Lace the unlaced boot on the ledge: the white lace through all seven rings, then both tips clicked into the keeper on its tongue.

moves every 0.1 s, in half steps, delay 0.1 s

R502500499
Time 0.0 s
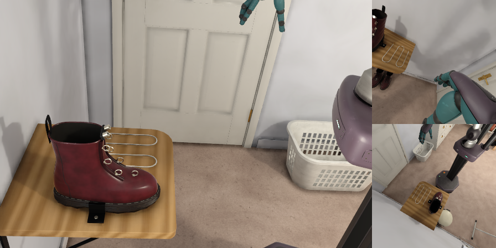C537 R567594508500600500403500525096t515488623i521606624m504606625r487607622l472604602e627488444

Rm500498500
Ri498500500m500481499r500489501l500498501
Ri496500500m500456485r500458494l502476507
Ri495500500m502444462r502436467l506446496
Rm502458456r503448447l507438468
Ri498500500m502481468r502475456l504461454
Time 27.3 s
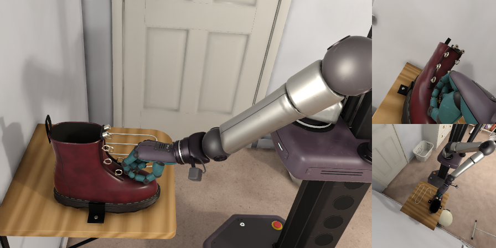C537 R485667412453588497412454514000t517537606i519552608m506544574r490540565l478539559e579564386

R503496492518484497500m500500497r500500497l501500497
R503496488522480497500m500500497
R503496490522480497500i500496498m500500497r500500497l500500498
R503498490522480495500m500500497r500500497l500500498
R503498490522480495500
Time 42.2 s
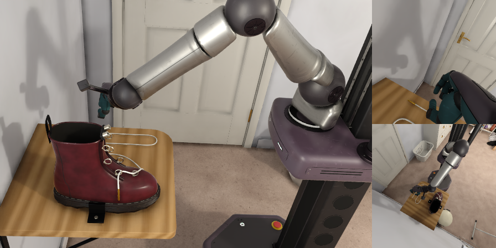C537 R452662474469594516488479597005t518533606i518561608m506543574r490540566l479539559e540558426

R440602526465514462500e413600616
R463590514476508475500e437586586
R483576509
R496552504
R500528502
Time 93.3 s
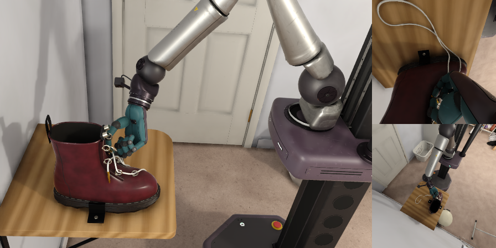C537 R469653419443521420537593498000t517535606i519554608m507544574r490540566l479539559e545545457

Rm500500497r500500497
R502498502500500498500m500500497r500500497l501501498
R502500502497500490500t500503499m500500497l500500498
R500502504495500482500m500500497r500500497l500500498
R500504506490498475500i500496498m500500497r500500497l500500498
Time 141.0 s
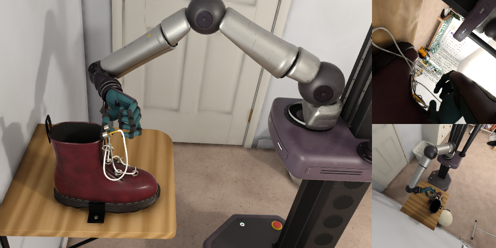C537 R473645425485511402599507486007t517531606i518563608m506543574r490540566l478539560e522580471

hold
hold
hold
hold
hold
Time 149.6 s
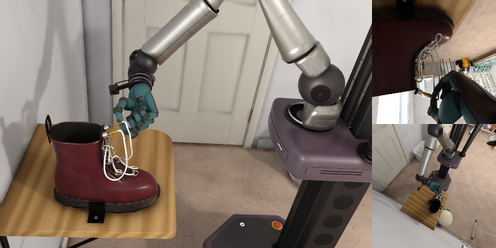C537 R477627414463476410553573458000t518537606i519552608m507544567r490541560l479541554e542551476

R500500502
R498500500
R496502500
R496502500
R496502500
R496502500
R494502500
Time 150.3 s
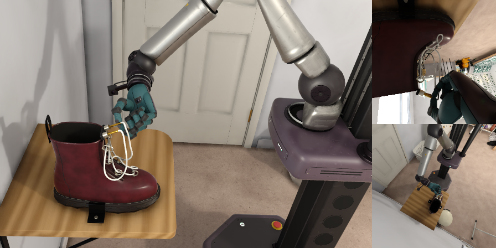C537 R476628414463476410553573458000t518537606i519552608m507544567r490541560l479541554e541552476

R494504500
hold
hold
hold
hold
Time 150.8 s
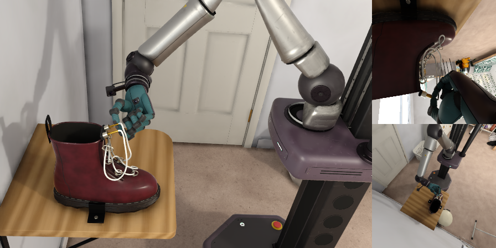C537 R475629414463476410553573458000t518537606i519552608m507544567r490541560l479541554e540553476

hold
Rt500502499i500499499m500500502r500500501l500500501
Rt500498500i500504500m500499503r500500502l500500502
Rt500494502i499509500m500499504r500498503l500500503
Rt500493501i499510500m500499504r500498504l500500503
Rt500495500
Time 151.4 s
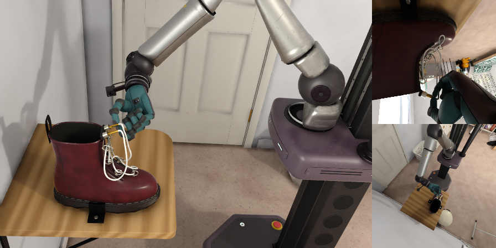C537 R475629414463476410553573458000t517537606i519554608m507544569r490541561l478540555e540553476

Rm500500502r500500502
Rm499501502r500501501l500499501
Rr500501501
Rr500501501
Rl501500501
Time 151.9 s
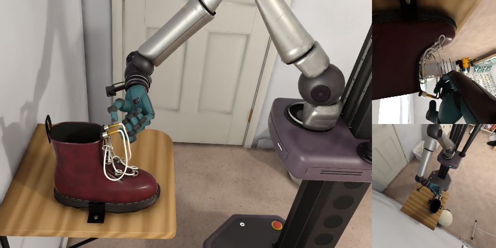C537 R475629414463476410553573458007t518531607i518563608m506544574r490540565l478540559e540553476

Rl501500501
hold
R505500510
R512506527500502500500
R523504541508506495500
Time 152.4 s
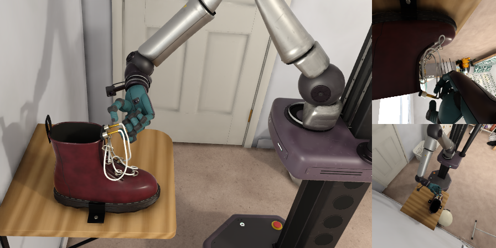C537 R475629414463476410553573458008t518531607i518563608m506544574r490540566l479540559e540553476

R531496544521512487500
R537484538538514471500
R542474535551510455500
R540468523552514442500
R533468512550524437500
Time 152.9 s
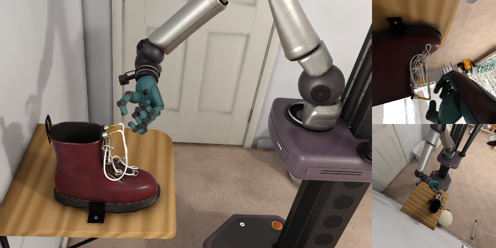C537 R480629422455496411560572466008t518531607i518563608m506544574r490540566l479540559e549544472

R522472493547540447500
R510480475550554469500
R504486466555564490500
R502490464561568506500
R502492468561566514500
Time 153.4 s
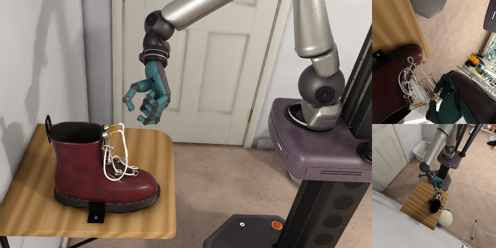C537 R483626421439540432573562471008t518531607i518563608m506544574r490540566l479540559e565532459

R500492472561560516500
R498492474555552516500
R495492478543540515500
R497494484531530512500e523500446
R497494490522524507500e518502441
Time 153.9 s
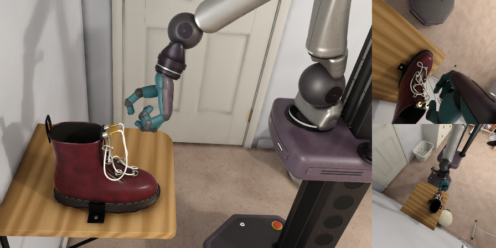C537 R482626417417552480556579475008t518531607i518563608m506544574r490540566l479540559e581527448

R500496494514516503500e515504451
hold
hold
hold
R502498502
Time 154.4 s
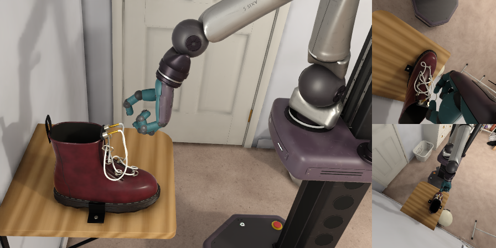C537 R482626416414551494551583477008t518531607i518563608m506544574r490540566l479540559e583528440

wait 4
R502498504
hold
hold
hold
Rt500505500i500495500
hold
Ri500495500
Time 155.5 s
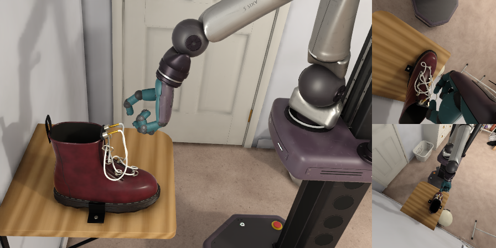C537 R482625416414551494551583477006t518532607i518562608m506544574r490540566l479540559e583528440

Rt500502500i501495500
Ri501495500
Rt500501500i501494500
Rt500498499i500499499
Rt500501499i500497498m500500499r500500499l500500499
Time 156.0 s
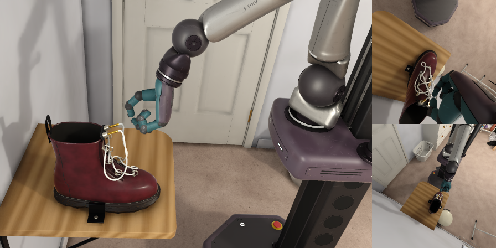C537 R482625416414551494551583477000t518536607i519554608m506544574r490540566l479540559e583528440

R500500502t500503500i500497499m501500500r500500501l500499500
R490508503500500502500i500497500r500500501
R480518503t500504501m500500501r500500501e478510473
R474520502t500504500e474512468
R476518502t500502500e476512468
R480512501t500502498i500497498m500500499r500500498l500501499e480512475
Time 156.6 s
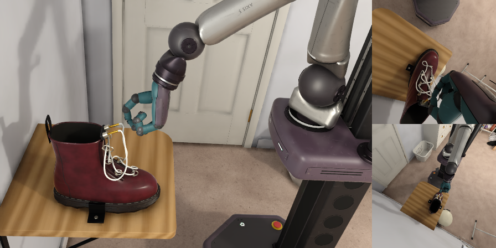C537 R479628416414550494550584477000t517539607i519552608m506543574r490540567l479539560e581529438

R484510501i501497498m500500497r500500497l500501498e485510479
R486508501t501503498i501495498l501500497e489510481
R488506501t501506497i501494497m500500497r500500497l501500497e491508483
R488506501m500500497r500500497e491508483
R488506503t501506497m500500497r500500497l500500498e491508483
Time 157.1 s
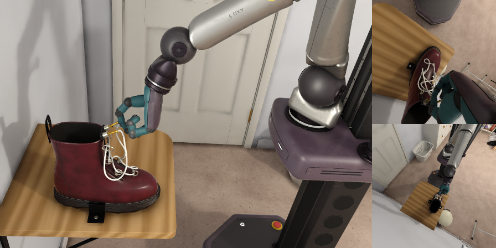C537 R475630416414550494550584478000t518540606i519550607m506544571r490540563l479539557e578531433

R488506503m500500497r500500497l500500498e491508483
R484506503m500500497r500500497l500501498
Rm500500497l500501498
R486504503m500500497r500501497l500501498
R492502503m500500497l500501498
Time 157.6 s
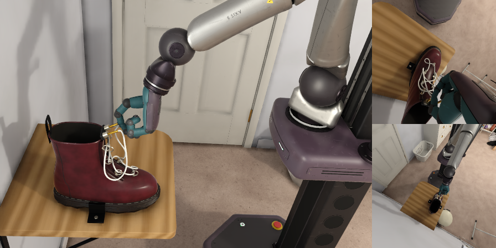C537 R475630416414550494550584477000t518540605i519550606m507544566r491540559l479540553e577532431

R496502502m500501498e503502490
R496500502m500501498r499501499l500501499e505502486
R496498500e505504484
R492496501r499501499e503504486
R490494501r500502499e501504486
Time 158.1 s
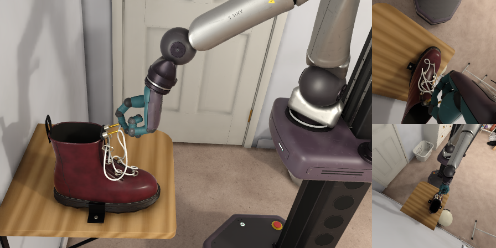C537 R476630416414550494550584477000t518540605i520550606m507545563r490541557l478542551e578532429

R488494501i501494498
R488494501
hold
hold
hold
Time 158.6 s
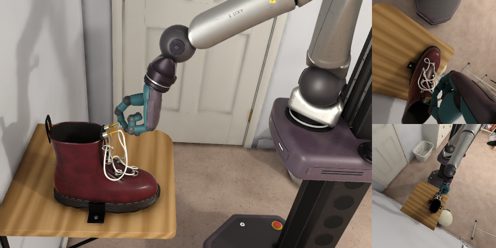C537 R475629416414550494550584478000t518540605i520550606m507545563r490543556l478542551e579532428

hold
hold
R492504503
R490506503
R488510503
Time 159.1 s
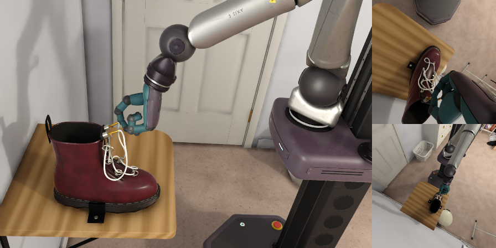C537 R475628416414550494550584478000t518540605i520550606m507545563r490543556l478542551e579532428

R486512501
R484514501
R482514501
R486512503
R484512503
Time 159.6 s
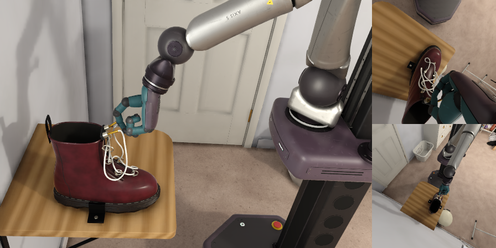C537 R474630416414550494550584477000t518540605i520550606m507545563r490543556l478542551e578532427

hold
R488508501
R492506501
R496504502
R500502504
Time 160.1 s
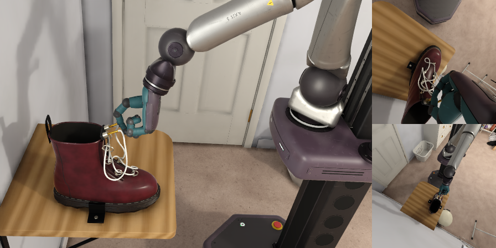C537 R475630416413550494550584477000t518540605i520550606m507545563r490543556l478542551e578532427

R498500504
R496498502
R494498502
R492498503
R492496503
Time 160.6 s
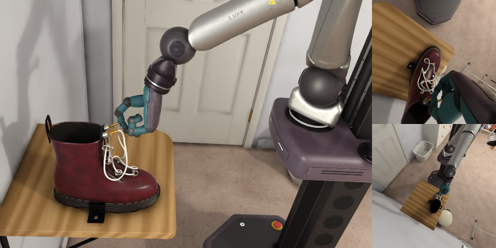C537 R475630416414550494550584478000t518539605i520550606m507545563r490543556l478542551e579532427

R490496503
hold
hold
hold
R494502502
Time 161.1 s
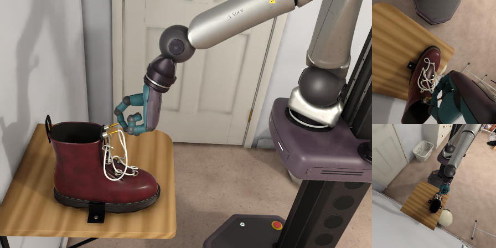C537 R475629416414550494550584478000t518540605i520550606m507545563r490543556l478542551e579532427

R496502500
R500502500
R502500502
R506496502
R510494501
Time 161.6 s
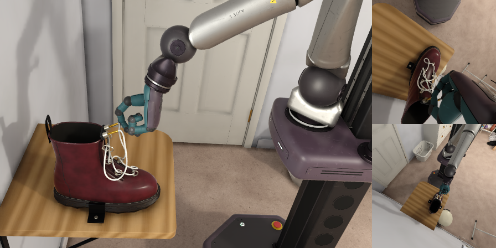C537 R476629416414550494550584478000t518540606i520550607m507545563r490543556l478542551e580532428

R518488499
R528484494
R531484480e534496492
R530486464e533502478
R520490467e524504474
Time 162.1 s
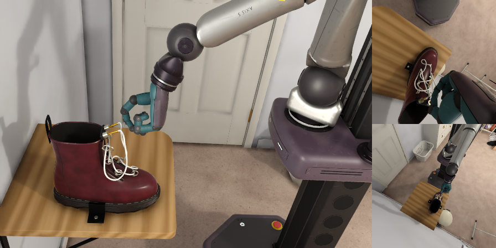C537 R479627414414550494550584477000t517540606i519550607m507545563r490543556l478542551e583530429

Ri501495497
hold
R502498502t501505498i501497498m500501499r500501499l500501499
Rt500502499i500499499m500500501r500500501l501500500
Ri500500499m500499503r500499502l501499502
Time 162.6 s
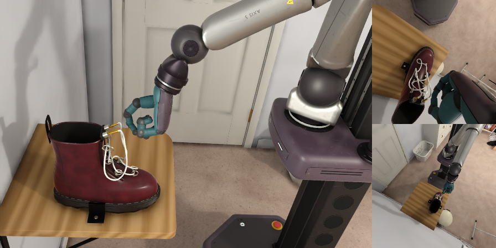C537 R481626410414550494550584477000t517540606i520550607m507545562r490544555l478542551e586531426

Rt500501499m500499504r500498503l501498503
Rm500499504r500499503l500499503
Rr500499502
R500500502l500500501
R492508501m500500501r500500501
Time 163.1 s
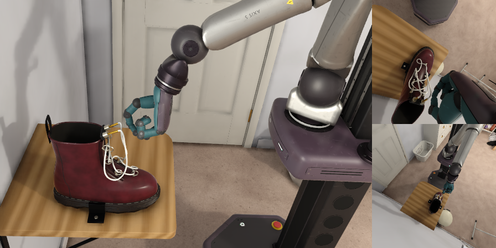C537 R481626410414550494550584478000t517540606i519551607m507544567r490542559l478541554e586531426

R482516499
R476518500
R476518500
R482512501
R486510501
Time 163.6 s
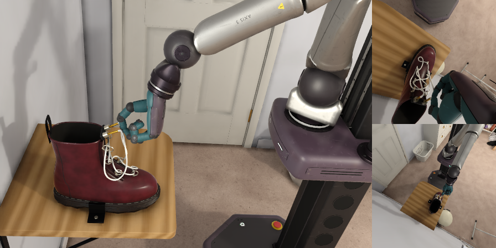C537 R477629410414550494550584478000t517540606i519551607m507543568r490542560l478541554e583533423

R488506501t501504498i501496498
R488506501t501506497i501494497m500501499r500500499l500500499
R488506503m500501497r500501497l500501498
R486506501t501506498i501494498m500500497
R484508501m500500497l500501498
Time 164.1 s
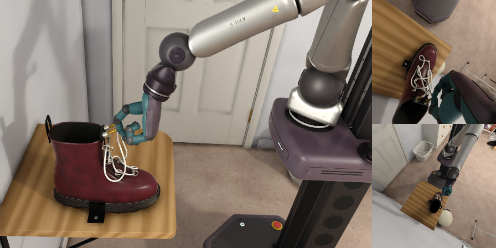C537 R475630410414550494550584477000t517540605i519551606m507544566r490542558l478541553e580534422

R480510501m500501498r499501498
R480508501
hold
R484504503
R490502503
R494500502
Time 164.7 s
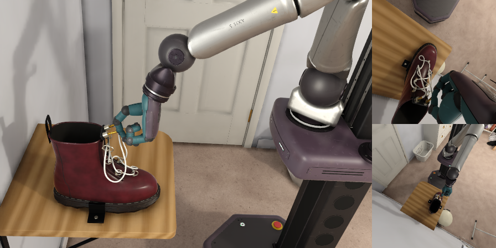C537 R475631409414550494550584477000t518540605i520550606m507545563r489543556l478542551e579535421

R496498502
R496496504
R494496504
R492496503
R490496503m500500499l500500499
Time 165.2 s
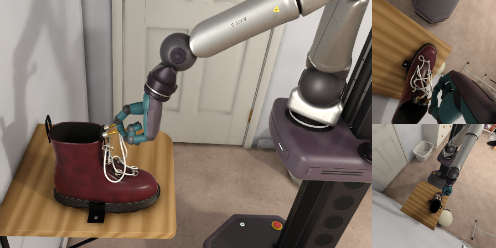C537 R476630409414550494550584477000t517540605i520550606m507545563r489543556l478542551e580534422

R488494503
R490494503
R490496503l501500500
hold
hold
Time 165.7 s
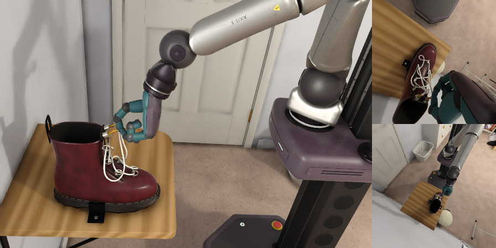C537 R476629409414550494550584477000t517540606i520550607m507545562r489543556l478542551e581534422

R492502503
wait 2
R494502502
R496502500
R500500502
R506496502
R510494503
R516490503t501506497
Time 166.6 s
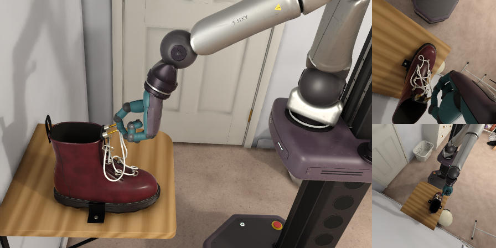C537 R476629409414550494550584478000t517540606i520550607m507545562r489543556l478542551e581534422

R530484506i501494497
R543478507
R539480507
Rt501507497
Rt501506497i497498498
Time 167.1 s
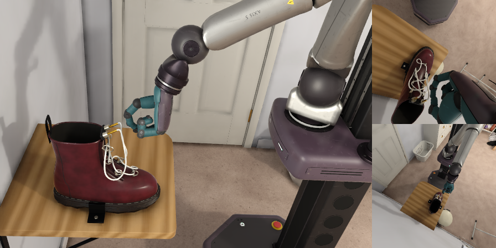C537 R482626410413550494550584477000t517540606i523548607m507545562r489543556l478542551e587531425

Rt501502499i496501500m500500501
Rt501502499i497501500m500499503r500499502l501499502
Ri499499499m500499504r500498503l501499503
Rm500499504r500498503l501499503
Rr500499502
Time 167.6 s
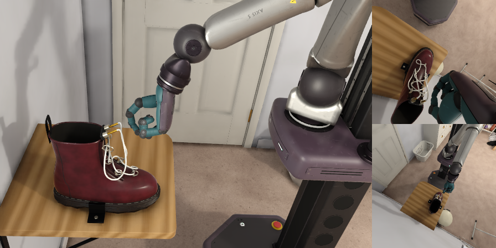C537 R482625410414550494550584478000t517540606i520551608m507544565r490542558l479541553e588530426

R502498506t500501499i500499499
R507494522494496500500t500495502i499506501m500500502r500500502l500500502
R517488545486490499500t498484503i498518502m499500505r500499504l500500503
R527482576476482498500t498477502i497527501m499500505r500499505l500500503
R537476602468476498500t498479500m500500505r500499505
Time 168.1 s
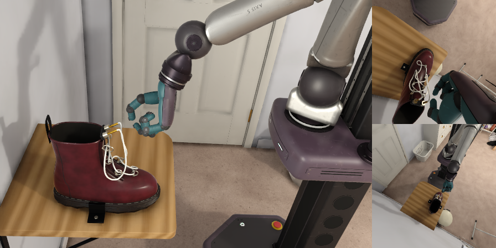C537 R483625412414550491550583476001t516535608i519558609m507544569r490541561l478540556e588529429

R540472616464472498500t500489499i498513500m500500503r500500502l500500502
R542470618462472498500t500495499r500500501
R537472604466474498500
R529476582472478500500i500499500l500499501
R519484553482486501500
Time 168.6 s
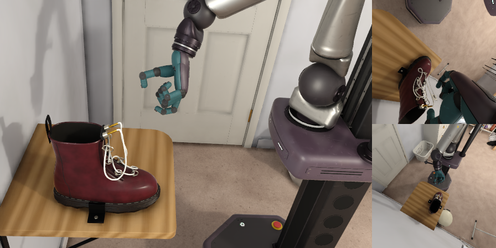C537 R491620434419546463558574467032t515515608i516580609m506544574r490540566l478540558e590525446

hold
Rl501499501
hold
Rl501500500
hold
